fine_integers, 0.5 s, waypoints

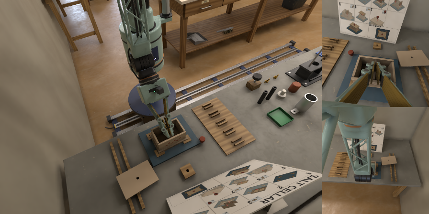R 764 -180 880, 66 0 -75, 0 -100 0, 7. Camera 1120 -336 1575, -57 21 -79, 43 90 -7
76440,-17985,87985,29414,-7,11018,659

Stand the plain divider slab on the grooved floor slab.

76441,-17983,87385,29411,-7,11016,2387
